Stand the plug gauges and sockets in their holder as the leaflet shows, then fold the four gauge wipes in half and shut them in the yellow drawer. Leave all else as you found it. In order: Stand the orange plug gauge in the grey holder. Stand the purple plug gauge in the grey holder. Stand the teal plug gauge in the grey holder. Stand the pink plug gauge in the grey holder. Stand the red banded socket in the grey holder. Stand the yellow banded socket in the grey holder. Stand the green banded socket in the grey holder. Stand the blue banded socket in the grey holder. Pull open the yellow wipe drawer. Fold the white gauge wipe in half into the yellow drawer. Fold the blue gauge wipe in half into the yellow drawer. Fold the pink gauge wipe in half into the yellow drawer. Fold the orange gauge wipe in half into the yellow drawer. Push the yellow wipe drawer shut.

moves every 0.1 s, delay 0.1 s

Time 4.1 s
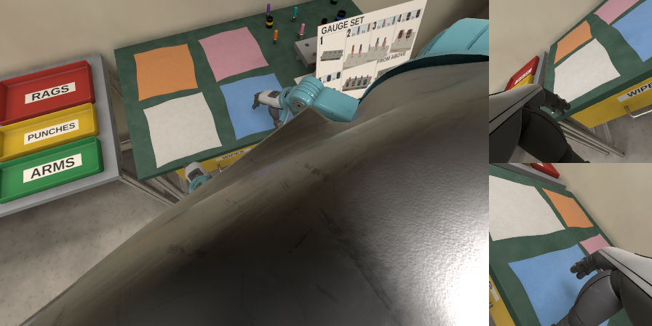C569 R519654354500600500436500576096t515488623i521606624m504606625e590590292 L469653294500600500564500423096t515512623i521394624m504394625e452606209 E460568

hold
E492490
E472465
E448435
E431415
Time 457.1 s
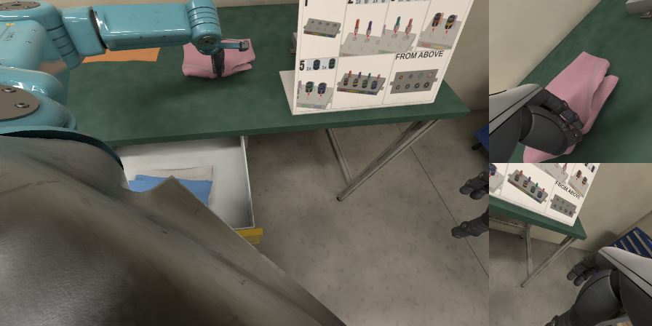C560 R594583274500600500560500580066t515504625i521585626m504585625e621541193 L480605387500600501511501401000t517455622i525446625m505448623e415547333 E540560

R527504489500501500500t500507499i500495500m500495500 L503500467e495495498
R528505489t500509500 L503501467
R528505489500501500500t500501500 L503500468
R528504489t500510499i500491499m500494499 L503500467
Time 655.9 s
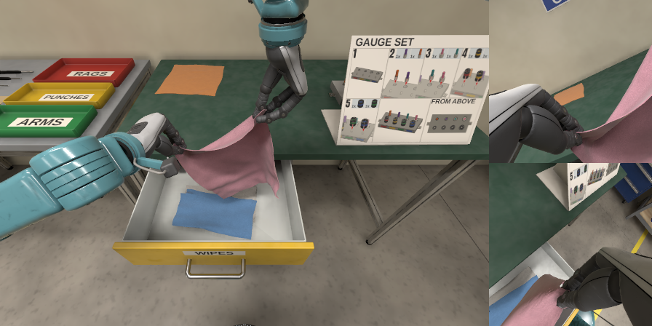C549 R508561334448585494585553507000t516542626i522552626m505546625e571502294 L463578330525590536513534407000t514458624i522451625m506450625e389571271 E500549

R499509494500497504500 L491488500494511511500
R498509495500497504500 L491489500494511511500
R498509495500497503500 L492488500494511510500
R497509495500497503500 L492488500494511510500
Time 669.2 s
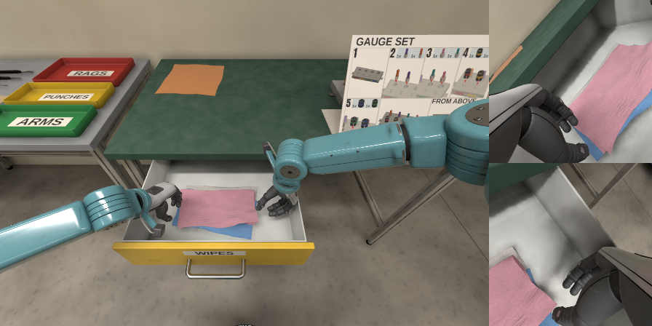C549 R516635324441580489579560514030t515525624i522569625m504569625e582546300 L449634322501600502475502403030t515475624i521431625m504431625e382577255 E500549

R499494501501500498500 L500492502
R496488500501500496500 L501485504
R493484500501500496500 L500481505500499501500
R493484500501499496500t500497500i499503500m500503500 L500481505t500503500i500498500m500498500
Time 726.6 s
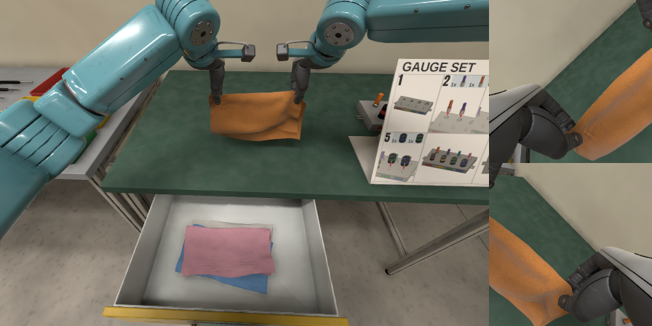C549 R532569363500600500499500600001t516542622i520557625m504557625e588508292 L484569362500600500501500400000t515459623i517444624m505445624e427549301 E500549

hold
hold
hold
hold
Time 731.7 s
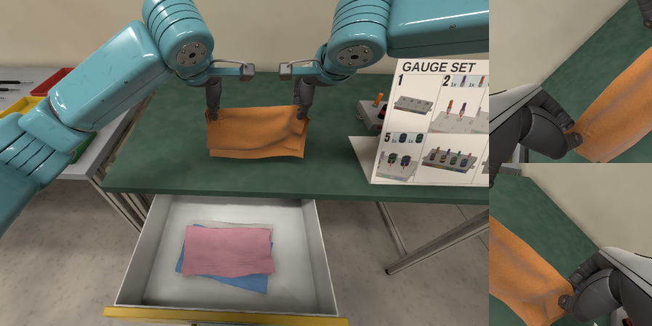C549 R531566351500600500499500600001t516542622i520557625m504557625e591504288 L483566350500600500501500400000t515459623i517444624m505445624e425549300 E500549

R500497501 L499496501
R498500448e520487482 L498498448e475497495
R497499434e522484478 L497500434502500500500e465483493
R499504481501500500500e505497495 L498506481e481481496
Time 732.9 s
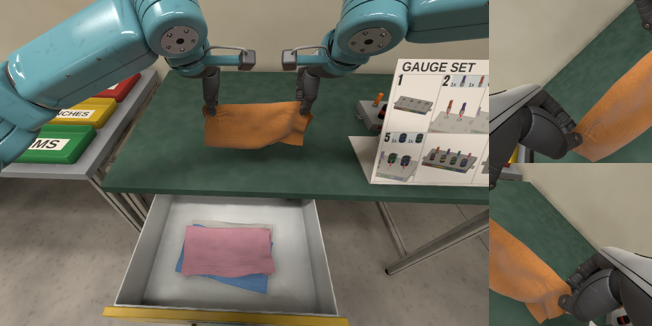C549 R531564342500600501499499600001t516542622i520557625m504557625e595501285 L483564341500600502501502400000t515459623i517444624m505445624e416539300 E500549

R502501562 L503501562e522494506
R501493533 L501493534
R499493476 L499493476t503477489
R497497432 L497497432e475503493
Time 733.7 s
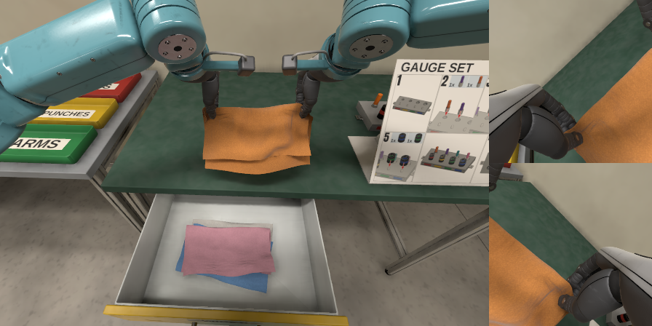C549 R531566348500600501499499600001t516542622i520557625m504557625e593503287 L483566346500600501501501400000t515459623i519444625m505445624e417537299 E500549

hold
hold
hold
hold
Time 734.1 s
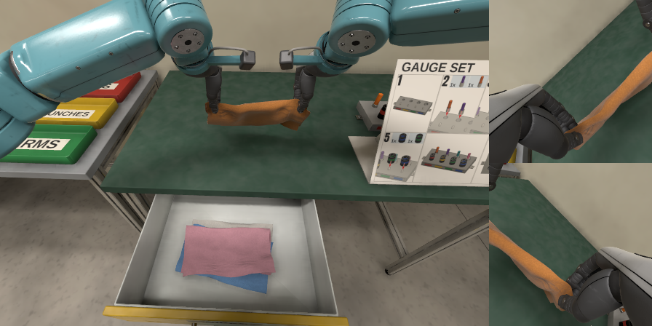C549 R531566350500600500499500600001t516542622i520557625m504557625e593504287 L483566349500600500501500400000t515459623i519444625m505445624e417537299 E500549

hold
hold
hold
R500500501
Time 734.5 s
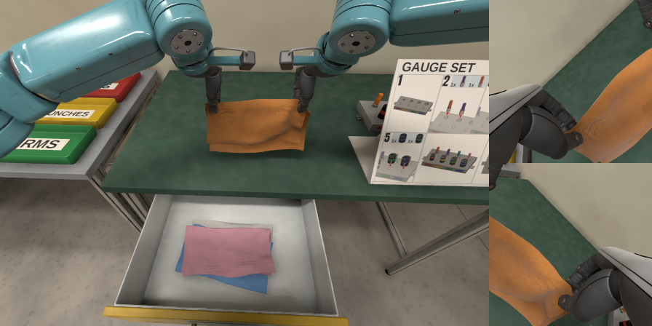C549 R531566350500600500499500600001t516542622i520557625m504557625e593504287 L483566349500600500501500400000t515459623i519444625m505445624e417537299 E500549

hold
hold
hold
hold
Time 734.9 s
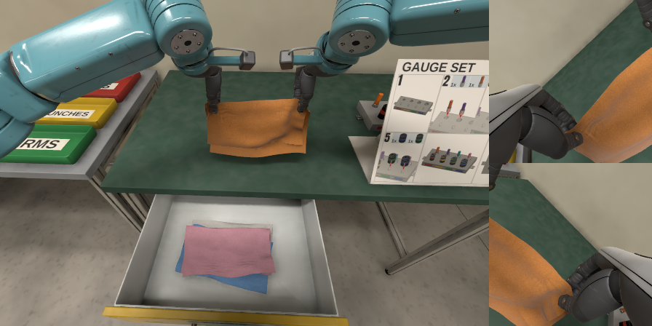C549 R531566350500600500499500600001t516542622i520557625m504557625e593504287 L483566349500600500501500400000t515459623i519444625m505445624e417537299 E500549

hold
hold
hold
hold
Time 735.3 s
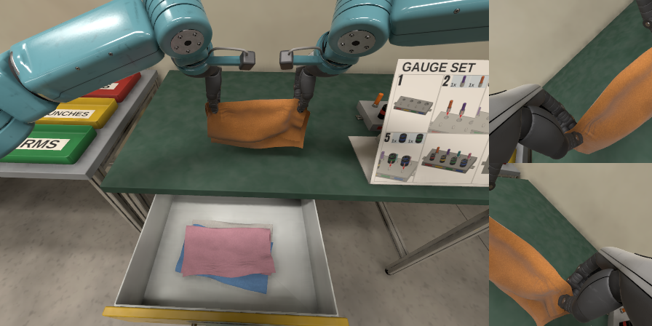C549 R531566350500600500499500600001t516542622i520557625m504557625e593504287 L483566349500600500501500400000t515459623i519444625m505445624e417537299 E500549

hold
hold
hold
hold
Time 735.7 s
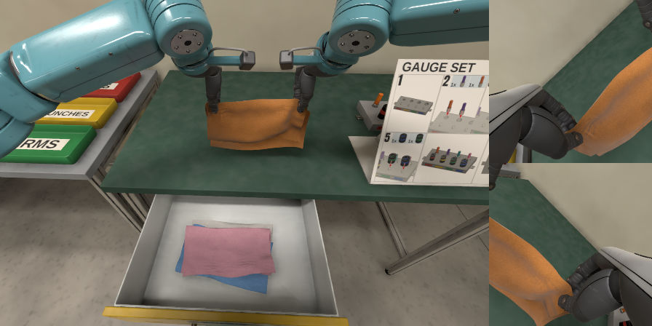C549 R531566350500600500499500600001t516542622i520557625m504557625e593504287 L483566349500600500501500400000t515459623i519444625m505445624e417537299 E500549

hold
hold
hold
hold
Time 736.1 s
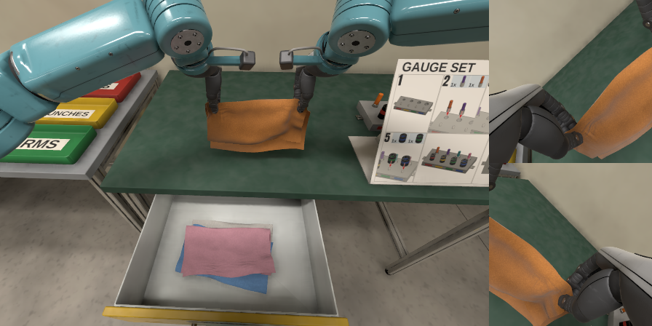C549 R531566350500600500499500600001t516542622i520557625m504557625e593504287 L483566349500600500501500400000t515459623i519444625m505445624e417537299 E500549

hold
hold
hold
hold
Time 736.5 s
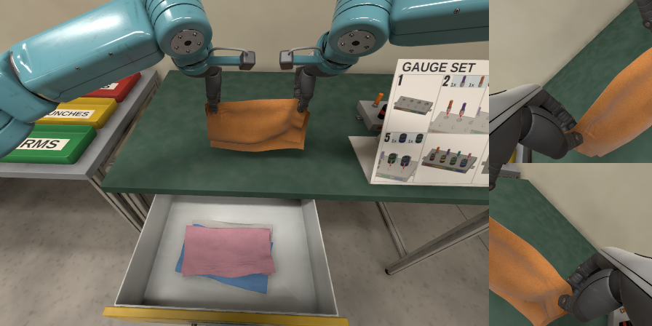C549 R531566350500600500499500600001t516542622i520557625m504557625e593504287 L483566349500600500501500400000t515459623i519444625m505445624e417537299 E500549

hold
hold
hold
hold
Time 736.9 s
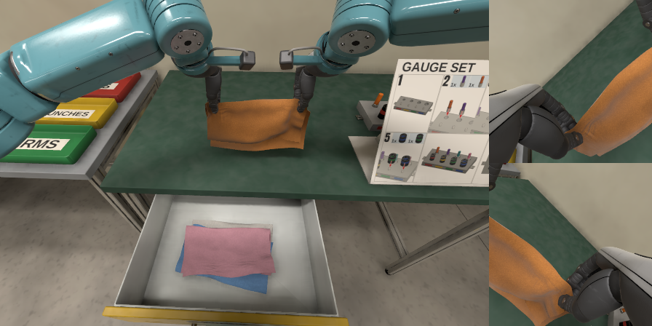C549 R531566350500600500499500600001t516542622i520557625m504557625e593504287 L483566349500600500501500400000t515459623i519444625m505445624e417537299 E500549

B494499499
B482498496
B466496493
B453494490
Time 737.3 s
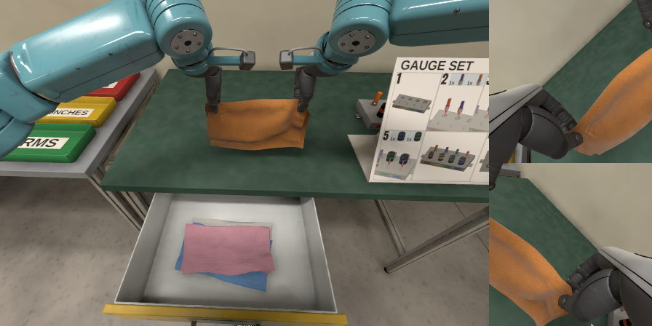C549 R531567350500600500499500600001t516542622i520557625m504557625e594503283 L483567349500600500501500400000t515459623i519444625m505445624e418537296 E500549

B447493488
B447493488
B453494490
L499501501 B464496493
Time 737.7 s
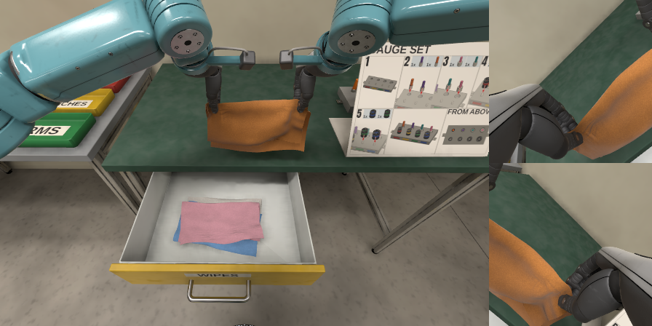C549 R531566350500600500499500600001t516542622i520557625m504557625e593504284 L483566349500600500501500400000t516459623i519444625m505445624e418537297 E500549

B480498496
hold
hold
hold
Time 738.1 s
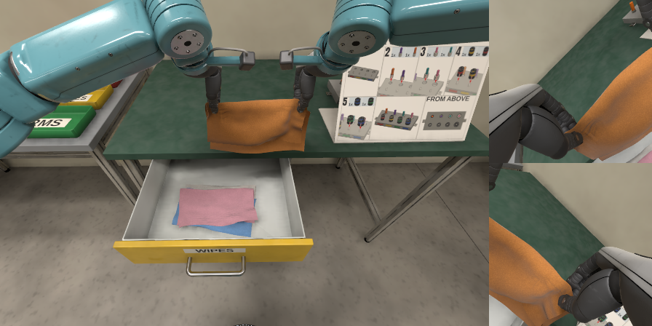C549 R531566350500600500499500600001t516542622i520557625m504557625e593504287 L483566349500600501501501400000t516459623i519444625m505445624e417537299 E500549

hold
hold
hold
hold
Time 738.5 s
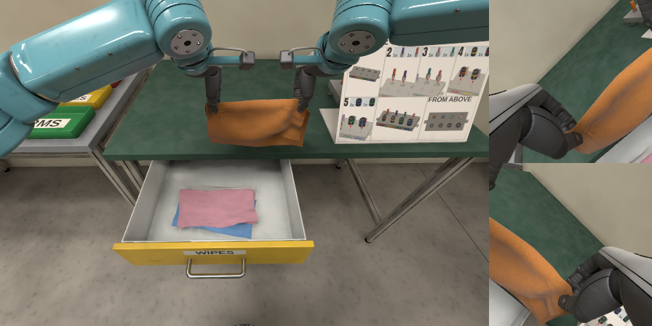C549 R531566350500600500499500600001t516542622i520557625m504557625e593504287 L483566349500600500501500400000t516459623i519444625m505445624e417537299 E500549

hold
hold
hold
hold
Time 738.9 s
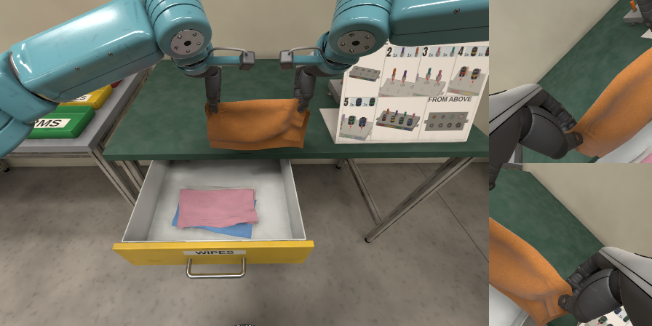C549 R531566350500600500499500600001t516542622i520557625m504557625e593504287 L483566349500600500501500400000t516459623i519444625m505445624e417537299 E500549

hold
hold
hold
hold
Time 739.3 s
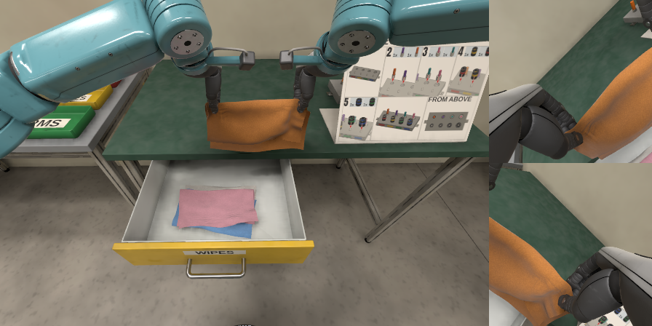C549 R531566350500600500499500600001t516542622i520557625m504557625e593504287 L483566349500600500501500400000t516459623i519444625m505445624e417537299 E500549

hold
hold
hold
hold
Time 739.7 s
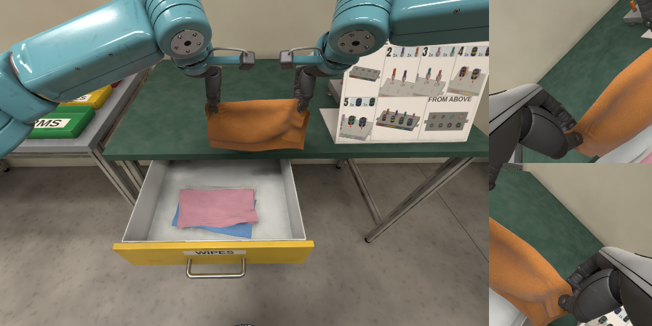C549 R531566350500600500499500600001t516542622i520557625m504557625e593504287 L483566349500600500501500400000t516459623i519444625m505445624e417537299 E500549

hold
hold
hold
R500488500 L500488500
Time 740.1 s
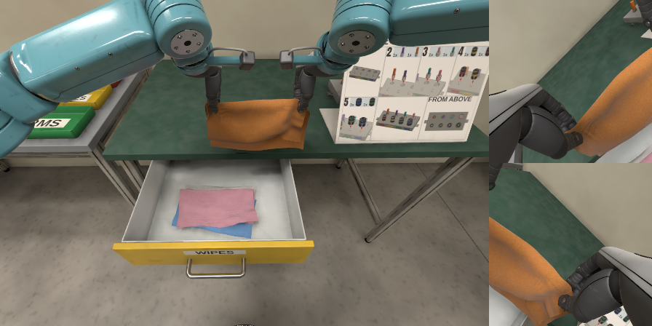C549 R531566350500600500499500600001t516542622i520557625m504557625e593504287 L483566349500600500501500400000t516459623i519444625m505445624e417537299 E500549

R500476500 L500476500
R500469500 L500469500
R500471500 L500471500
R501480500t501513495i500490496m500496498 L500480500
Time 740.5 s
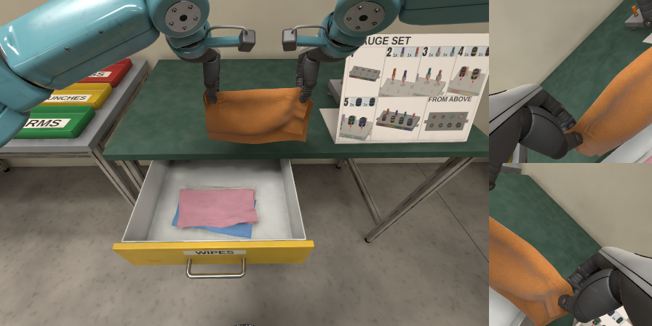C549 R531557350500600500499500600001t516542622i520557625m504557625e593500285 L483557349500600500501500400000t516459623i519444625m505445624e419532299 E500549

R501490500t500496500i501502499m500505499 L500490500
R502495500t499484502i501511501m500511501 L500495500
R502495500t499482502i501513501m500511500 L500495500
R502495500t499485502m500508501 L500495500
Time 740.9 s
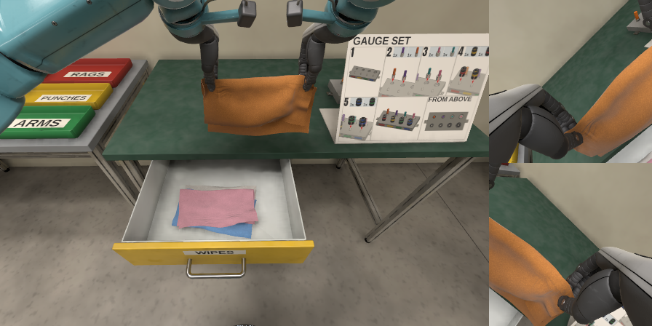C549 R532552350500600500499500600016t515533623i521563625m504565625e593499284 L483552349500600500501500400000t516459623i519444625m505445624e419530299 E500549

R502496500501501501500t500496501i500501500m500501500 L501495500500501500500
R505501497503504504500t500495500i500504500m500504500e508497493 L501495500500505500500
R509506494505507508500t500493500i500507500m500508500 L501495501500509500500
R512509492507509510500 L500495501500511500500
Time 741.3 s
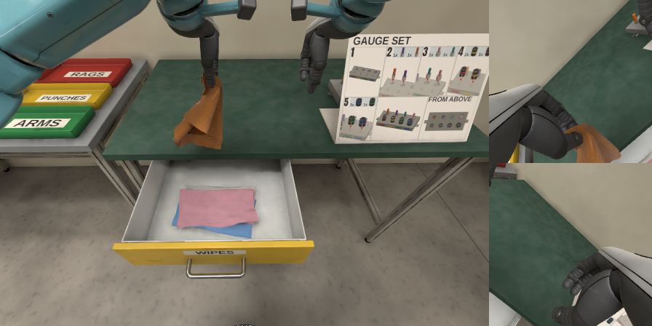C549 R534552350496600503503497600033t515523624i521571625m504571625e597499281 L483550349500600500497500400000t516459623i519444625m505445624e419529299 E500549

R513509492507510510500m500504500 L501496502500512500500
R512510492507510510500i500502500 L501495502499513500500
R510510492507509510500 L501495501499513499500
R505515491507509511500 L501496500500513499500i501518492
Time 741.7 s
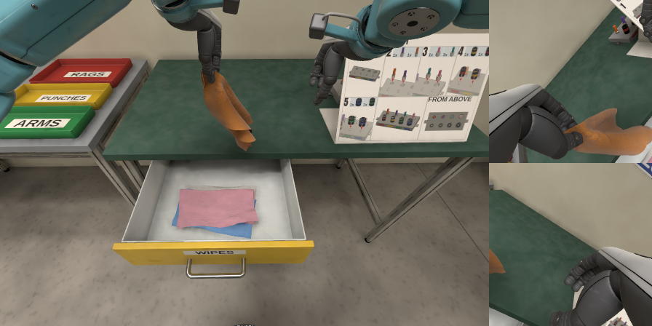C549 R538555347483597515518488598044t515517624i521577625m504577625e606503277 L484548350500600500479500402000t516459623i518444625m505445624e417529298 E500549

R500519490507510511500 L502498501500513500500
R497522490507510510500 L502499502500513500500
R496522490507510510500 L502499501500513500500
R496522489507510511500e501515508 L502498501500513500500e496499499
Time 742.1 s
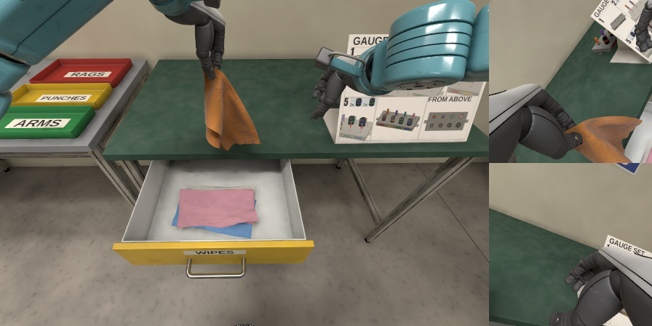C549 R538563343471592528533482593045t515517624i521577625m504577625e609509278 L484547350500600500461500408000t515459623i516444625m505445624e416531298 E500549

R495522489507510511500e500516509 L502498501500513500500
R495522490507510511500e496518512 L502499501500513500500
R495523490507510511500 L503499501500514499500
R495522489507510511500e496529514 L502498501500514499500
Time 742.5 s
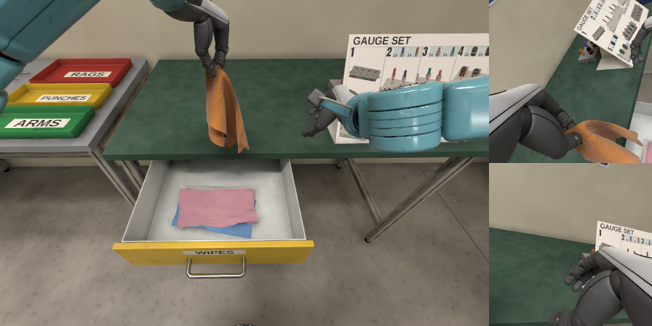C549 R535572340462583542549479585045t515517624i521577625m504577625e608517283 L485547351500600500444500417000t515459623i516444625m505445624e415531298 E500549

R495523489507510510500e496536515 L502499500500513500500
R495523490507510510500e492540515 L503499501500513500500
R495522490507509511500e492543511 L503498501500514500500
R495522490507509511500e491545509 L502499501500514500500
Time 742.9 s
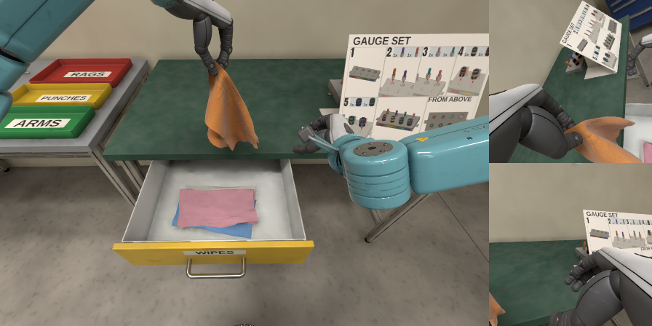C549 R533581335458571556564480574045t515517624i521577625m504577625e605533288 L486546351500600500429500430000t515459623i516444625m505445624e417531299 E500549

R495522490508510511500e488546507 L502498501500513500500
R495523490508510510500e486547505 L502499501500513500500
R493522490507510510500e485547502 L502498501500513500500
R486518488507509510500e478549501 L503499501500513500500
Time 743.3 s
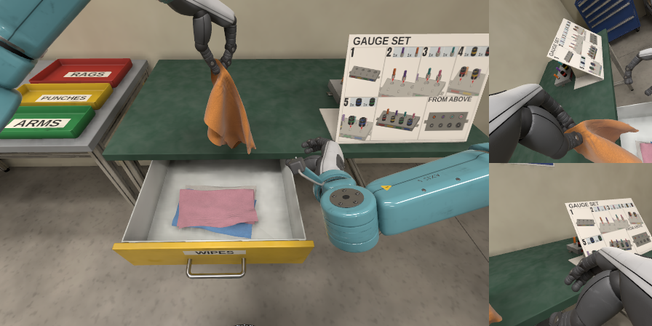C549 R531589332456558569576483563045t515517624i521577625m504577625e600552291 L487545351500600500416500445000t515459623i516444625m505445624e419531299 E500549

R477513486507509510500e472554498 L503498500500512500500
R475510486506508509500e473567484 L502499500500510500500
R478509488506507508500e477572470 L502499500500509500500
R480509489506507508500e475566464 L503499501500509500500
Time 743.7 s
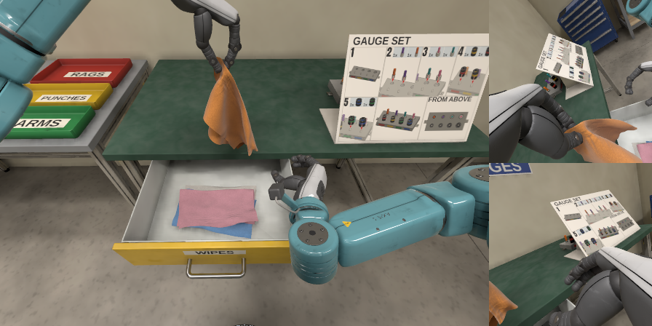C549 R522594326458546578585489551045t515517624i521577625m504577625e589579285 L488545352500600500409500460000t515459623i516444625m505445624e422531300 E500549

R477509488506508508500e467555465 L503498501500511500500
R474510486507509509500e462545468 L502498501500512500500
R472510485508509509500e460537470 L503498500500512500500
R476509488507507508500e466527474 L503499500500510500500
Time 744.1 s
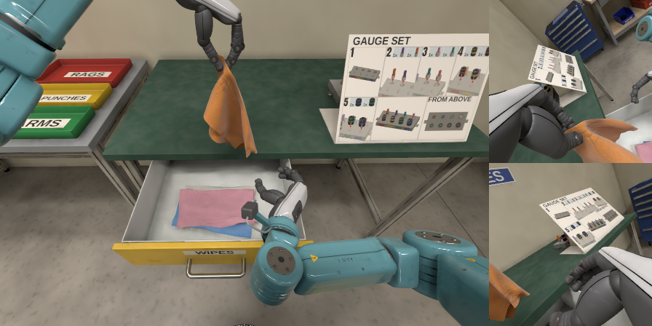C549 R513598321464534587592496540045t515517624i521577625m504577625e574598271 L489544352500600500403500475000t516459623i516444625m505445623e427530301 E500549

R487505493e481513485
R496501498501501502500
hold
hold
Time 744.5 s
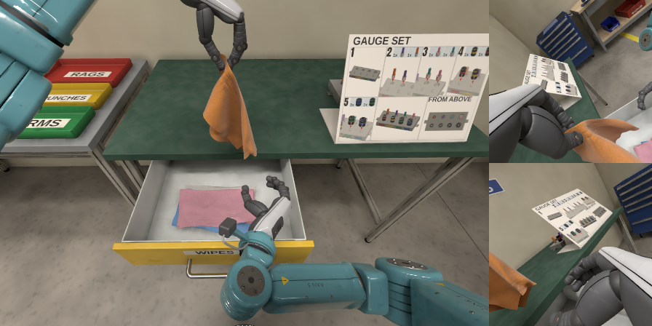C549 R508599319466528590594500535045t515517624i521577625m504577625e569602267 L490544352500600500402500481000t516459623i516444625m505445623e428529301 E500549

hold
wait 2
R500500501
hold
hold
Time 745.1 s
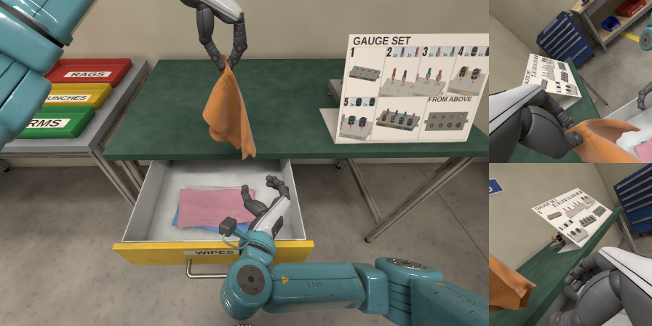C549 R508599319466528590594500535045t515517624i521577625m504577625e569602267 L490544352500600500402500481000t516459623i516444625m505445623e428529301 E500549

hold
hold
hold
hold
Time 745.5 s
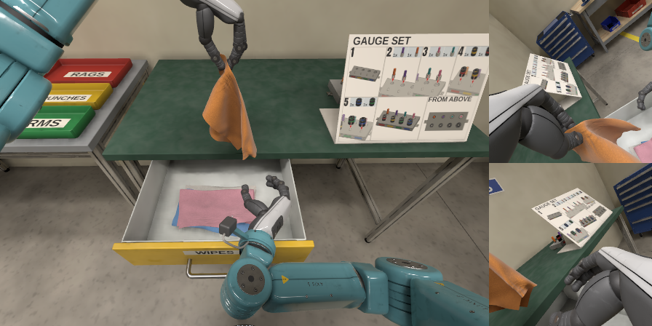C549 R508599319466528590594500535045t515517624i521577625m504577625e569602267 L490544352500600500402500481000t516459623i516444625m505445623e428529301 E500549

hold
hold
hold
hold
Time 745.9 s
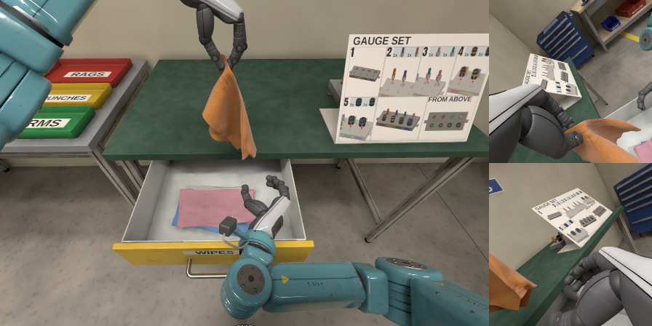C549 R508599319466528590594500535045t515517624i521577625m504577625e569602267 L490544352500600500402500481000t516459623i516444625m505445623e428529301 E500549

hold
hold
hold
hold
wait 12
